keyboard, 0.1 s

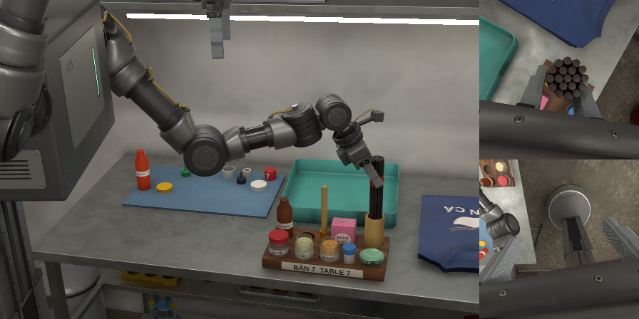R -49 347 1243, 0 100 0, -8 0 -100, 110. L 292 788 1547, 50 86 3, 5 1 -100, 33. Base. Camera 1004, -2 42 91, 100 5 0

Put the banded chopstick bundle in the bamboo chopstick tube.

L> f12 x4
